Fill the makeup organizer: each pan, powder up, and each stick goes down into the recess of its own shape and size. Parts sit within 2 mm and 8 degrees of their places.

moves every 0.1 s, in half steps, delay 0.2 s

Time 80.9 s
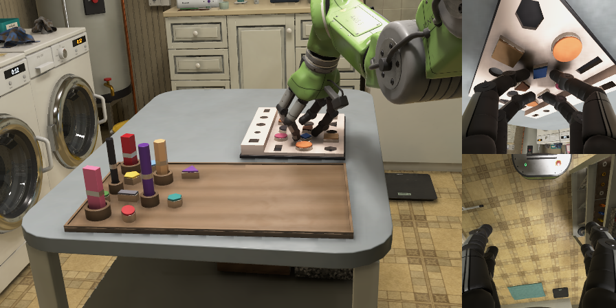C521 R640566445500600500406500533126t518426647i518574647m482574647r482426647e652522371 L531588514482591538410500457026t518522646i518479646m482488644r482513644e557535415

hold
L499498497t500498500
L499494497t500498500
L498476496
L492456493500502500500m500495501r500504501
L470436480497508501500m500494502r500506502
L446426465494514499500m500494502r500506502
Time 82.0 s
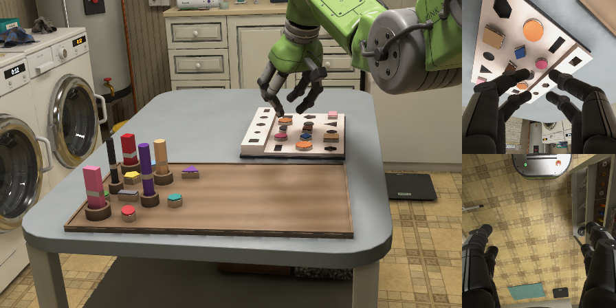C521 R640566445500600500406500533126t518426647i518574647m482574647r482426647e652522371 L520573508486592537406500465025t518521646i518479646m482481646r482519646e553531413

L387478432489530498500
L388480431489528498500
L389484432488528500500
L391490433487528502500
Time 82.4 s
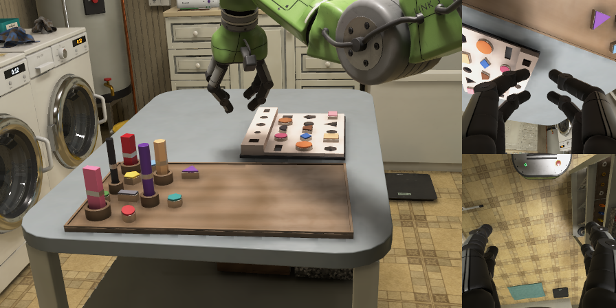C521 R640566445500600500406500533126t518426647i518574647m482574647r482426647e652522371 L497567495496594533401500486025t518521646i518479646m482479646r482521646e544528414

L404504438490524501500
L421514448492520502500
L447522464495514501500
L468522479496508502500
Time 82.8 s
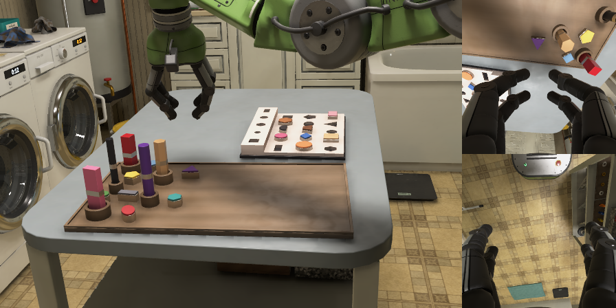C521 R640566445500600500406500533126t518426647i518574647m482574647r482426647e652522371 L475566481502597526400501505025t518521646i518479646m482479646r482521646e531523416

L488514488
hold
hold
hold
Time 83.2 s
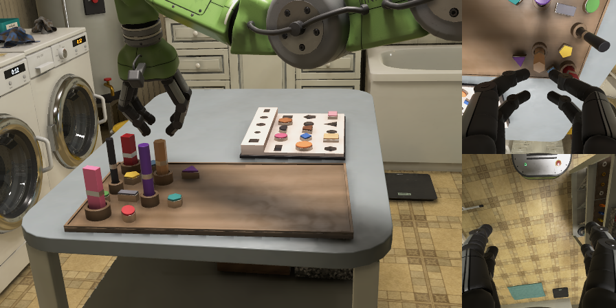C521 R640566445500600500406500533126t518426647i518574647m482574647r482426647e652522371 L467570476503597522401501513025t518521646i518479646m482479646r482521646e526523417

L501506498
L501512498
L501516498
L501518498
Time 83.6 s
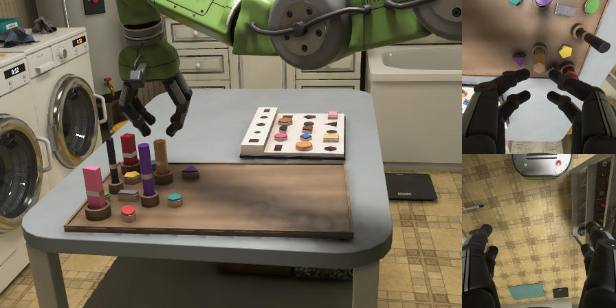C521 R640566445500600500406500533126t518426647i518574647m482574647r482426647e652522371 L467570476503597523401500512025t518521646i518479646m482479646r482521646e526523416

L501518498
L501516498
L502512497
L502506497
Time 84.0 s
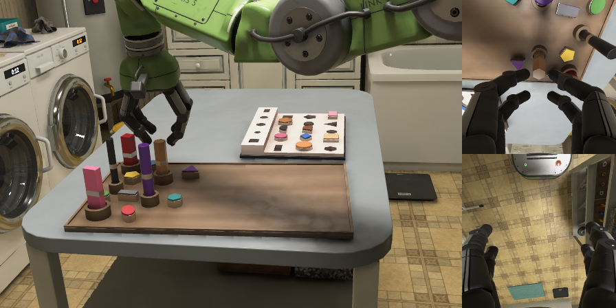C521 R640566445500600500406500533126t518426647i518574647m482574647r482426647e652522371 L467575476503597522401500512025t518521646i518479646m482479646r482521646e527525416

hold
L501500498
hold
L501498498500502500500
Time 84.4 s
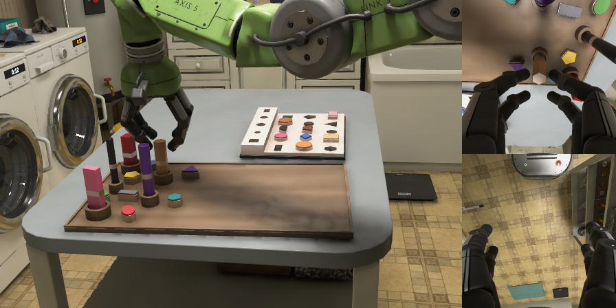C521 R640566445500600500406500533126t518426647i518574647m482574647r482426647e652522371 L467577476503597522401500512025t518521646i518479646m482479646r482521646e527526416

hold
hold
Lt500498500i500502500m500502500r500498500
Lt500493500i500508500m500508500r500492500
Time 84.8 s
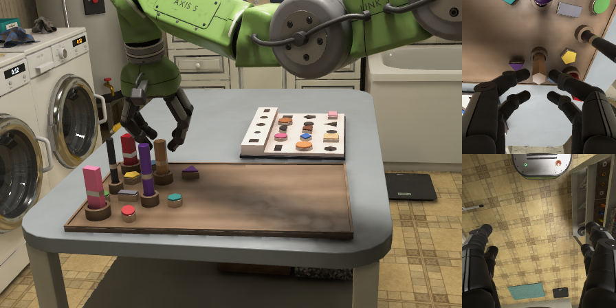C521 R640566445500600500406500533126t518426647i518574647m482574647r482426647e652522371 L467577476503597522401500513025t518521646i518479646m482479646r482521646e527526416

Lt500499500i500502500m500502500r500498500
Lt500496499i500507498m500507498r500493498
Lt500497500i500501500m500504500r500497500
Li500499501r500496501
Lt500502501m500503501r500497501
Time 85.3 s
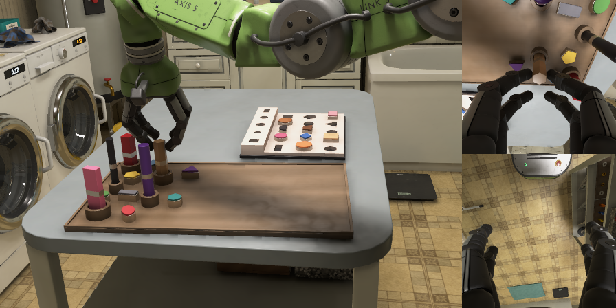C521 R640566445500600500406500533126t518426647i518574647m482574647r482426647e652522371 L467577476503597522401500513017t518517646i518484646m482484646r482516646e527526416

Lt500499500i500504499m500501500r500499500
Lt500495498i500510497m500507497r500494497
Lt500489496i500516494m500513494r500488494
L502494497t500488495i500516493m500513494r500487494
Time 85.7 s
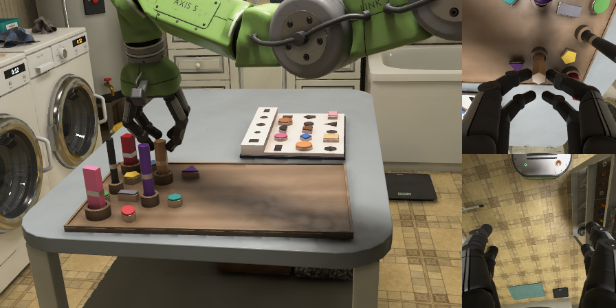C521 R640566445500600500406500533126t518426647i518574647m482574647r482426647e652522371 L467577476503597522401500513017t518516647i518483647m482488647r482512647e527526416

L503478499i500515494r500491496
L505458503t500489496
L517440515
L530436532
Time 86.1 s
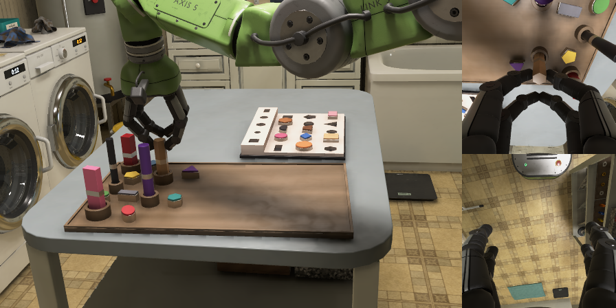C521 R640566445500600500406500533126t518426647i518574647m482574647r482426647e652522371 L467576476503597522401500513013t518515646i518486646m482495644r482506644e527525416

L551450559
L568470580500502500500
L579488594500504500500
L582496600
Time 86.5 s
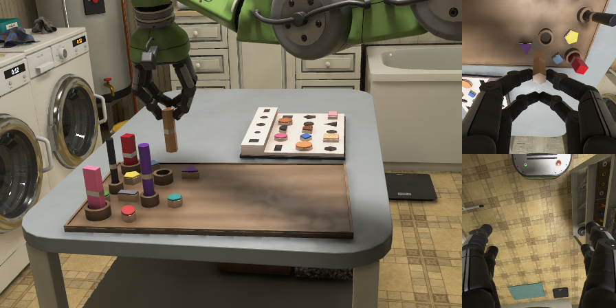C521 R640566445500600500406500533126t518426647i518574647m482574647r482426647e652522371 L471565481503597523401500513013t518514646i518485646m482495644r482506644e528520420

L584500601501502498500
L585500600501502498500
L582504596502504501500
L579508594
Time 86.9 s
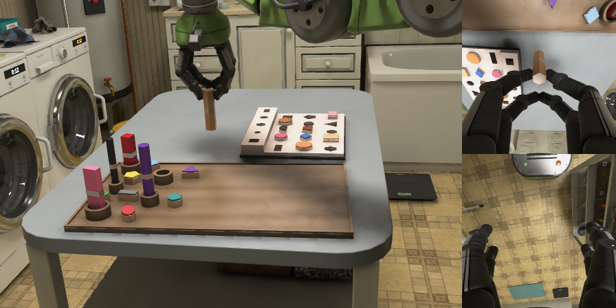C521 R640566445500600500406500533126t518426647i518574647m482574647r482426647e652522371 L490563504503598522401500515013t518514646i518485646m482495644r482506644e533518430

L572514583503502499500
L559518568
L541522545
L522520525502502501500
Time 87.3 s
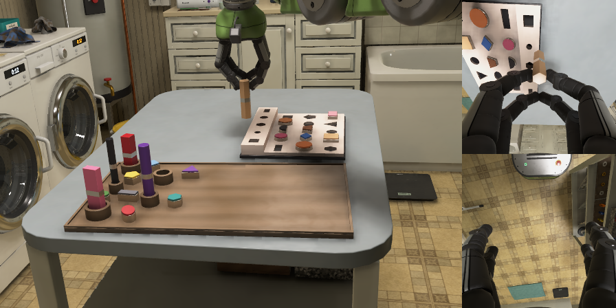C521 R640566445500600500406500533126t518426647i518574647m482574647r482426647e652522371 L506565524504598522401500517013t518514646i518485646m482495644r482506644e537515441

L509514508
hold
hold
hold
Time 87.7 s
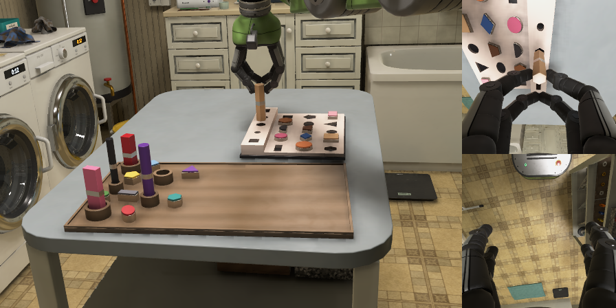C521 R640566445500600500406500533126t518426647i518574647m482574647r482426647e652522371 L512570531504598522402500518013t518514646i518485646m482495644r482506644e539514446

L506504506489500510500
L510512515476500521500
L513512517472500523500
L513510513479500520500
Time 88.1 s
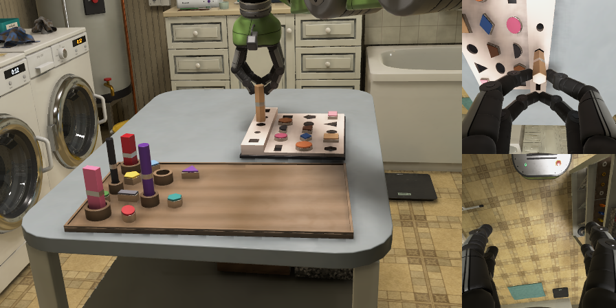C521 R640566444500600500406500533126t518426647i518574647m482574647r482426647e652522371 L512570531502598519402498518013t518514646i518485646m482495644r482506644e539513447

L510504506488500512500
L506500501
L502498497
L504500498
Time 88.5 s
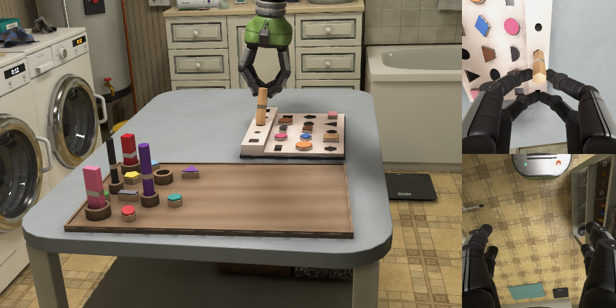C521 R640566445500600500406500533126t518426647i518574647m482574647r482426647e652522371 L514573535489599504403488519013t518514646i518485646m482495644r482506644e542507457

hold
L501502498503500499500
L494500490512500491500
L490498482519500484500
